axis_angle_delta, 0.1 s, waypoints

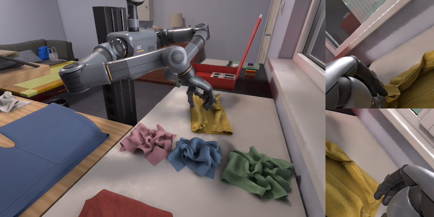R 542 -245 878, 0 1 -100, 86 51 1, 35, tips 16 21 124, 26 72 125, 6 73 124, -15 73 121. L 499 -17 807, 34 20 -92, -79 -47 -40, 0, tips 16 -47 120, 24 -58 125, 6 -54 124, -13 -50 121. Base. Camera 726 -876 1199, -43 77 -47, 87 49 0

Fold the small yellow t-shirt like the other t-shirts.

right position: 0.0 0.0 0.0; gripper: 3.5; thumb: 0.0 0.0 0.0; index: 0.0 0.0 0.0; middle: 0.0 0.0 0.0; ring: 0.0 0.0 0.0
left position: -0.4 -0.2 -0.7; rotation: 0.51 -0.60 0.61 0.9; thumb: 0.5 -2.4 -1.4; index: -0.2 2.1 -0.9; middle: 0.0 0.9 -0.4; ring: 0.0 -0.1 0.0
base: -0.1 0.0 0.0
